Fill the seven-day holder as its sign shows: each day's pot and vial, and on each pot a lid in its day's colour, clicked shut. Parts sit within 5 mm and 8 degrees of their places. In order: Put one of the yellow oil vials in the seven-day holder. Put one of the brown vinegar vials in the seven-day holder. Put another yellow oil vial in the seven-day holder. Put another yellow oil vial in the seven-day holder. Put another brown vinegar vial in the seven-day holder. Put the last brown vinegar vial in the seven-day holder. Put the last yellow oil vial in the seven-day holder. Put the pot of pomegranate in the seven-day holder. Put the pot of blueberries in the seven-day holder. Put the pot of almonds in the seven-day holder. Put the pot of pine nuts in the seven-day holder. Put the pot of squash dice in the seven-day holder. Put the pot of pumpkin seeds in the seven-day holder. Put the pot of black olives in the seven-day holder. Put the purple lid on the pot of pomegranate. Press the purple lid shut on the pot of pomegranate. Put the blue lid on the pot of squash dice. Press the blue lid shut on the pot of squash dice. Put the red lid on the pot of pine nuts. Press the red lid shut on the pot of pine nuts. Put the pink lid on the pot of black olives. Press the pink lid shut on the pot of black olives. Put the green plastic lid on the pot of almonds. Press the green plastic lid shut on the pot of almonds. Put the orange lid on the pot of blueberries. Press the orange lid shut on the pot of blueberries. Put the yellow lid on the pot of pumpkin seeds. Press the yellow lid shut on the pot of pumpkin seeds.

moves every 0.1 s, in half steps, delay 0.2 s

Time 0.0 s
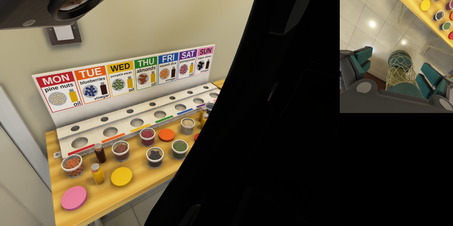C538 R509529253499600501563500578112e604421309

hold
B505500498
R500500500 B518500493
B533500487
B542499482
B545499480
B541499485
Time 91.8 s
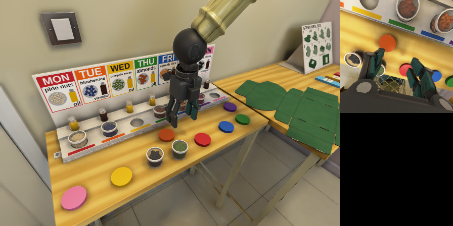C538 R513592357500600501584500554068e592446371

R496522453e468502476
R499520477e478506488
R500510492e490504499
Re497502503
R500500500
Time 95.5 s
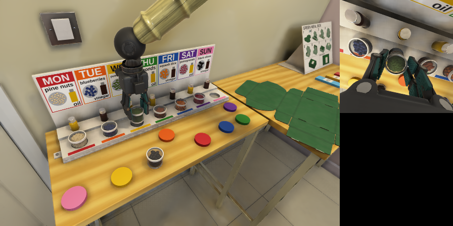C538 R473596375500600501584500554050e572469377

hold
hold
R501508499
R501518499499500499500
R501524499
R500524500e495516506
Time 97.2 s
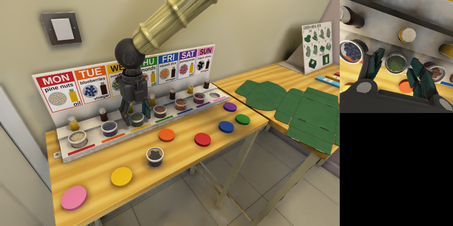C538 R473602375500600500584500554068e570473378

R529468438e516454479
R538480419e513454474
R542486411500500500500e508454467
R542488411e506454463
R543492413e503456460
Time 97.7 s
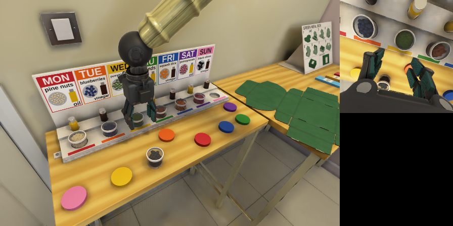C538 R480595360500600500584500554068e573463373

R542496414e498462460
R536504424e492472464
R528514442e489484471
R518522462e486498482
R509520484500500500500e490506493
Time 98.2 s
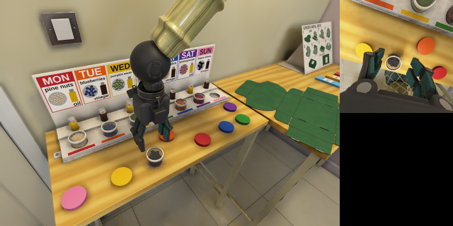C538 R492595337499600501584500554068e572451360

R501510496
R501502499
hold
hold
R499510499
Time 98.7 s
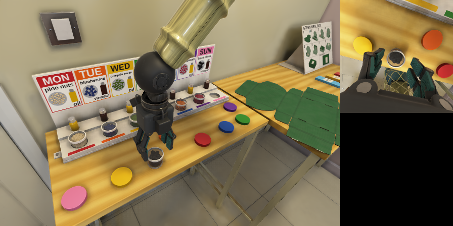C538 R493597334499600501584500554068e571451359

R499520499
R500528500
R499530501
R500524500
R500516500500500500479
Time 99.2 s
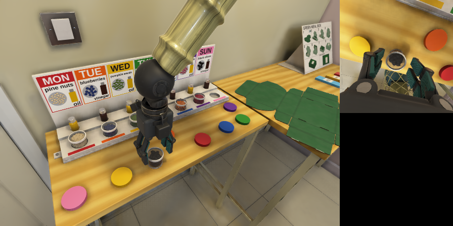C538 R493602334499600501584500554068e569453358

R500508500
R500504500
hold
hold
R499502499500500500496
hold
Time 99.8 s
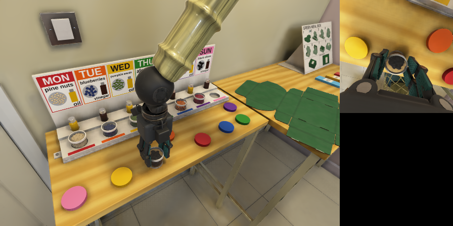C538 R493605334499600500584500554050e566455358

hold
R503490503
R509480511e521490513
R524470533e540486528
R540468557e556482539
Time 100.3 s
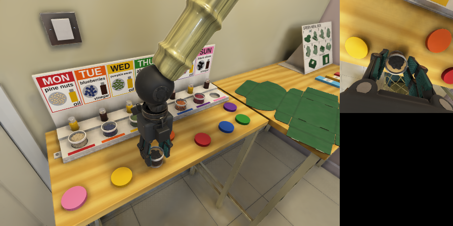C538 R493604335499600500584500554050e567455358

R554474575e568484547
R560482586e574488553
R563484589e577492552
R563482589e579494550
R564484590e580496545
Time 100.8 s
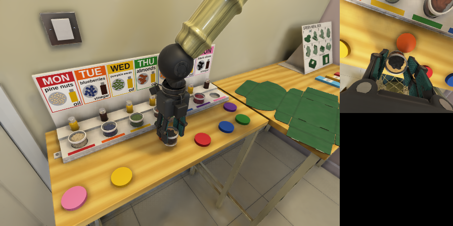C538 R506597353499600500584501554050e583450369

R564486590e580498542
R563484589e580500540
R563484589e583502537
R563484589e583506534
R560484589e581508532
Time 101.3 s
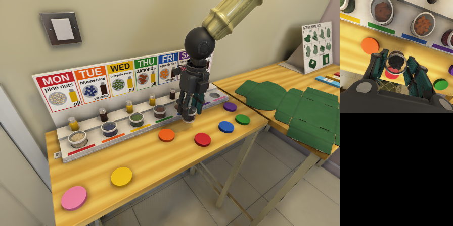C538 R524593379499600500584501554050e606450383

R562484590e581510530
R562486590e579512525
R563488589e578514524
R563490589e573518523
R563496591e569522522
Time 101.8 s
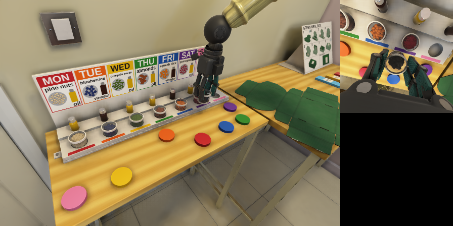C538 R541589404499600500584501554050e630452392

R561508587e561526519
R552524574e541530520
R541536559e525530520
R525536535e508522515
R509526514e496514510
